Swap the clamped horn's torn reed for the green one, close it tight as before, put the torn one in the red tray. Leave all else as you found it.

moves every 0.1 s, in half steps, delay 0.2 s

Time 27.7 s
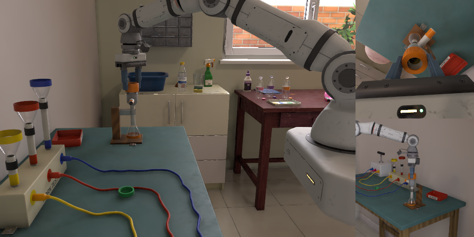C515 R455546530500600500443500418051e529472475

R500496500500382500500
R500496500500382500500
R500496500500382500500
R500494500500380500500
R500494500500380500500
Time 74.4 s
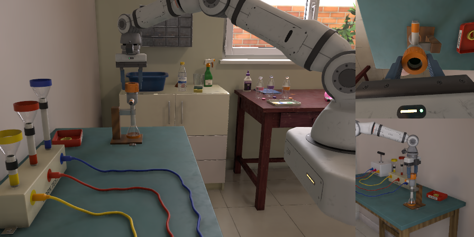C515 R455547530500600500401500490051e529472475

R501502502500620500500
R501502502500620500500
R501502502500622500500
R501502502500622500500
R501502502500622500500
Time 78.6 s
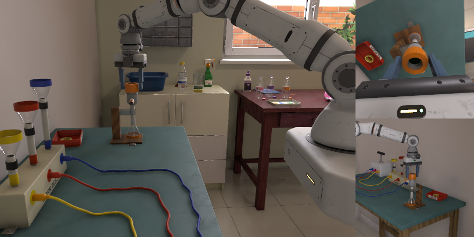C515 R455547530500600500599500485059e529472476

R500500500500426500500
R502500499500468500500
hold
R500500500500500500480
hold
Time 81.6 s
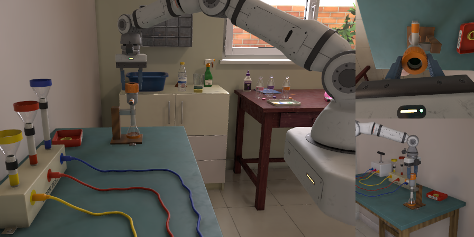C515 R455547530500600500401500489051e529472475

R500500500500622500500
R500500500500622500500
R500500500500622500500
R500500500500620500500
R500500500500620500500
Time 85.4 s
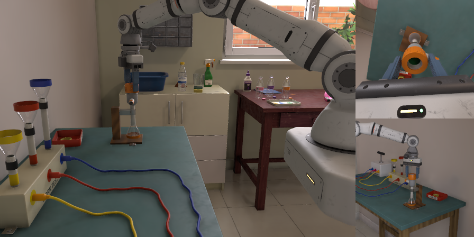C515 R455547530500600500564500423059e529472476

R501500502500378500500
R500498500500378500500
R500500500500380500500
R500500500500386500500
R502498499500424500500
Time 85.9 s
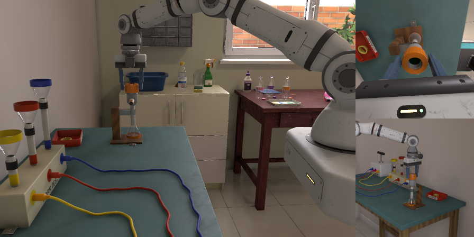C515 R455547530500600500599500517059e529472476

hold
hold
R500500500500500500480
hold
hold
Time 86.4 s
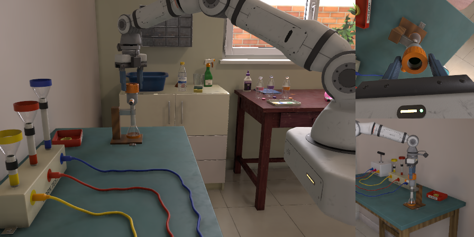C515 R455547530500600500576500565059e529472476

hold
hold
hold
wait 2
R500500500500548500500
R500500500500594500500
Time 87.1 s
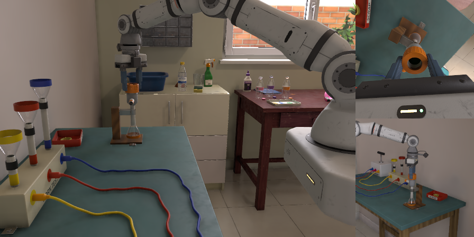C515 R455547530500600500576500565050e529472476

R500500500500620500500
R500500500500620500500
R500500500500620500500
R500500500500622500500
R500500500500622500500
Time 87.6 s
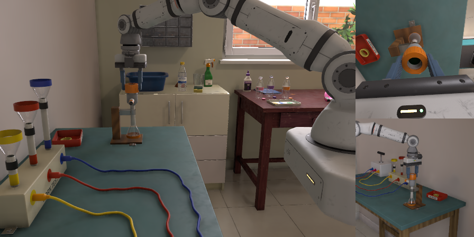C515 R455547530500600500600500500050e529472476

R500500500500622500500
R500500500500620500500
R500500500500622500500
R500500500500622500500
R500500500500622500500
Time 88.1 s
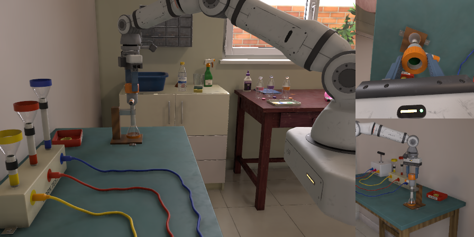C515 R455547530500600500541500409050e529472476

R500500500500620500500
R500500500500620500500
R500500500500622500500
R500500500500622500500
R500500500500622500500
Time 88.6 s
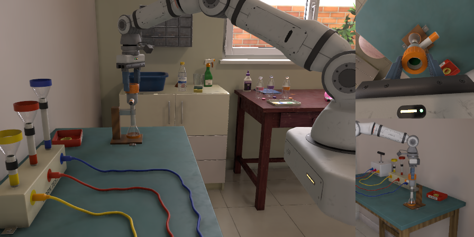C515 R455547530500600500441500419050e529472476

R500500500500622500500
R500500500500622500500
R500500500500622500500
R500500500500620500500
R500500500500620500500
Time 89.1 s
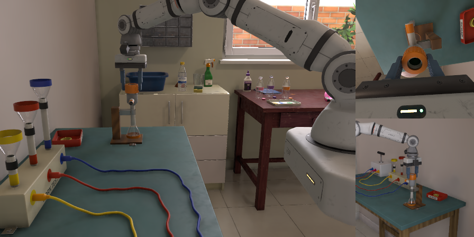C515 R455547530500600500401500511050e529472476

R500500500500622500500
R500500500500622500500
R500500500500622500500
R500500500500622500500
R500500500500622500500
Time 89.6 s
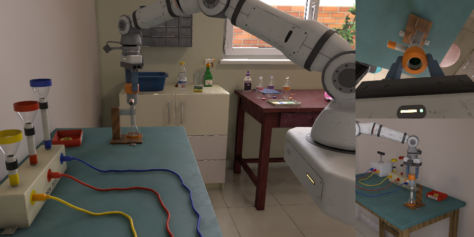C515 R455548530500600500459500591050e529472476

R500500500500614500510
R500500500500574500509
R500500500500532500500
hold
hold
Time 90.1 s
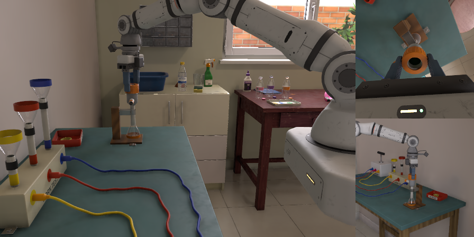C515 R455548530500600500542500591057e529472476

hold
R500498500500460500500
R500498500500420500500
R500500500500398500500
R500500500500398500500
R500500500500398500500
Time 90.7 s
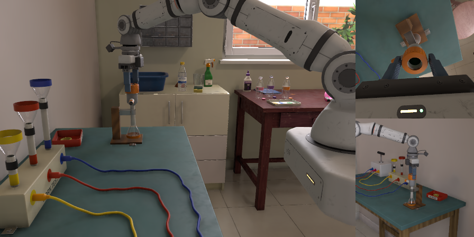C515 R455548530500600500519500598059e529472476

R500498500500398500500
R502498499500398500500
R502500499500398500500
R502500499500398500500
R500500500500404500500
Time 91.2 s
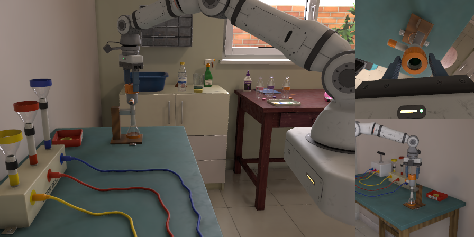C515 R455547530500600500436500577059e529472475

R500500500500436500500
hold
hold
R500498500500500500480
hold
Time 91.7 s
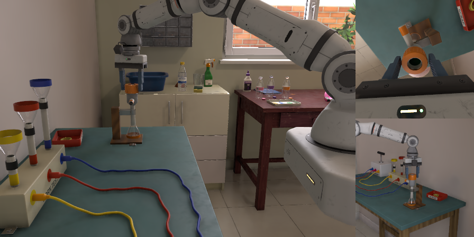C515 R455548530500600500403500524059e529472475

hold
hold
R500500500
hold
hold
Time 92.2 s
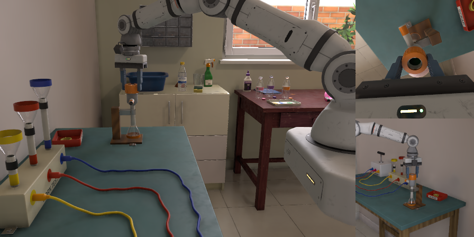C515 R455547530500600500403500524051e529472475

hold
R500500500500542500500
R500500500500584500500
R500500500500608500500
R500500500500608500500
R500500500500608500500
R500500500500604500500
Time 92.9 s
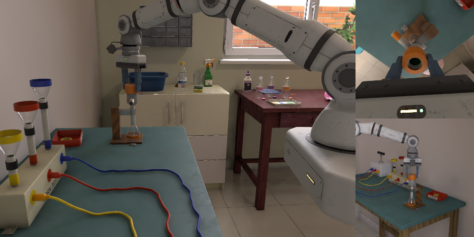C515 R455548530500600500423500564050e529472475

R500500500500578500500
R500500500500548500500
R500500500500530500500
R500500500500526500500
R500500500500526500500
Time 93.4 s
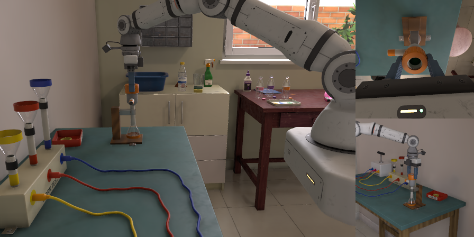C515 R455548530500600500486500599050e529472476

R500500500501526502500
R500500500501522502500
R500500500501518502500
R500500500500500500500
hold
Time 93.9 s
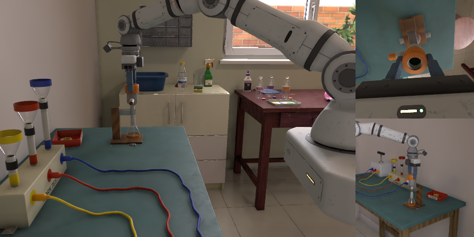C515 R455548530500600500504500600050e529472476

hold
hold
hold
R500500500500496500514
hold
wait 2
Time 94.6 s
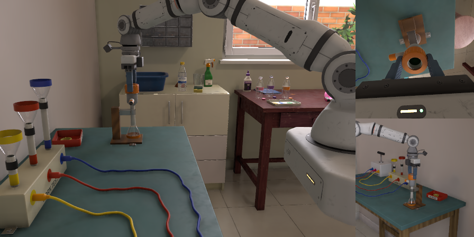C515 R455548530500600500505500600050e529472476

R502498499500498500509
R502486499
R500468500500500500507
R502450499
R507442495500500500506
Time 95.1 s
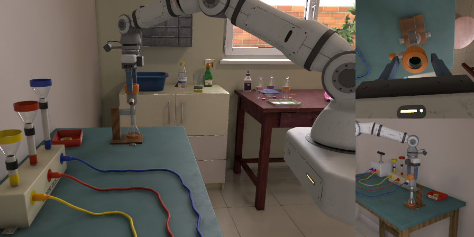C515 R455546530500600500504500600074e529472475

R520436486
R535434474500500500503
R538440470
R533454474
R519474484
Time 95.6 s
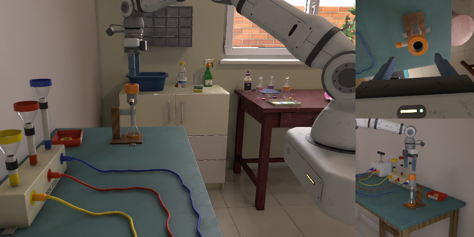C515 R460531527500600500504500600085e533463472

hold
R502496499
hold
hold
hold
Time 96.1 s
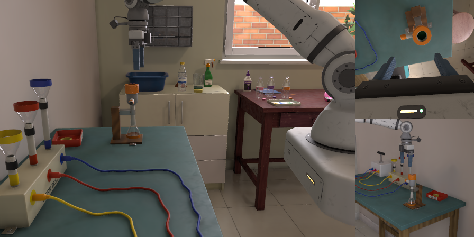C515 R463526524500600500504500600085e538455469

hold
hold
hold
hold
hold
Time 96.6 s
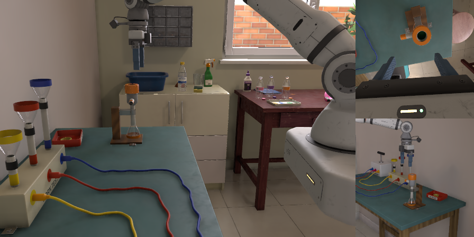C515 R463526524500600500504500600085e538455469

hold
hold
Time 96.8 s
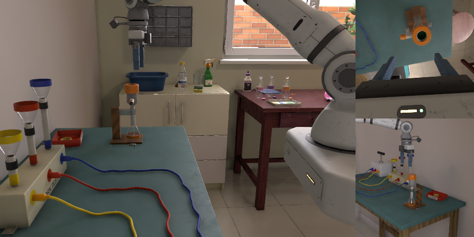C515 R463526524500600500504500600085e537455469

hold
hold
hold
hold
hold
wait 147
done
